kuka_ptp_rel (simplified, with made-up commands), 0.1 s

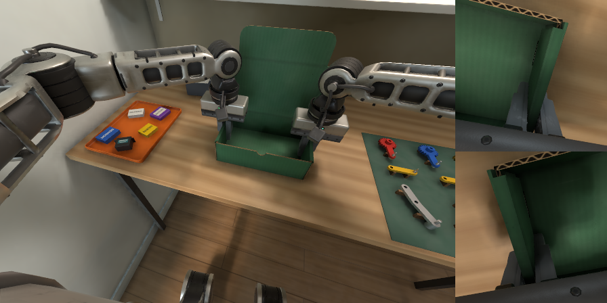R joints 92 35 -101 93 -89 79 -115, 472 -143 22, 1 0 -100, 12 99 0, 9. L joints 85 23 -89 82 86 -88 52, 496 81 31, 0 -1 -100, 12 99 -1, 9. Torso joints 321. Base. Head 9 49. Camera 116 13 391, 65 11 -75, 16 -99 0

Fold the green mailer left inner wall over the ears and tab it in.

R: PTP_REL {A1 -0.02, A2 -0.02, A3 0.00, A4 -0.08, A5 0.02, A6 0.00, A7 -0.06}
R: GRIP(6.0)
L: PTP_REL {A1 -0.36, A2 -0.07, A3 -0.16, A4 -0.05, A5 -0.38, A6 0.36, A7 0.06}
L: GRIP(0.6)
